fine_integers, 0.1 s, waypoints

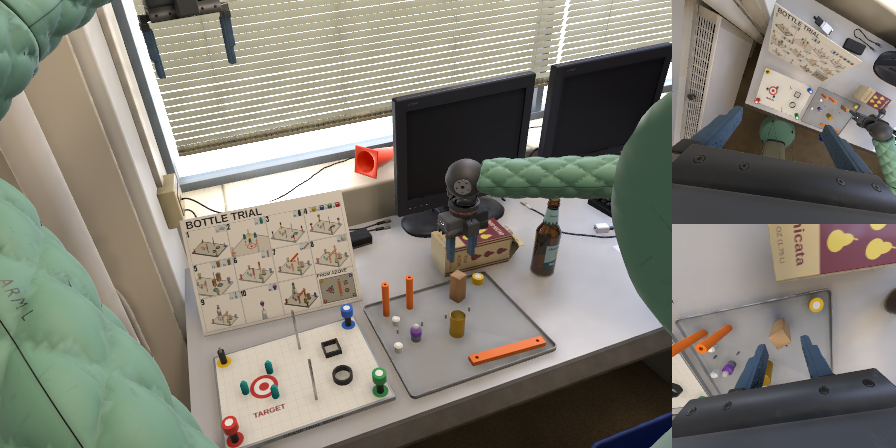R 780 -393 875, 0 0 -100, -13 -99 0, 46. L 897 104 1414, 0 0 -100, 0 -100 0, 110. Base. Camera 67 251 1585, 77 -34 -54, -46 -88 -10
78044,-39265,87475,-31307,2097,3,4604,89717,10370,141385,-31390,1,20,11000,0,0,0

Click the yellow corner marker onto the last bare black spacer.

78503,-42423,86623,-31378,1907,-115,4604,89725,10435,141403,-31405,0,5,11000,-3,2,-4
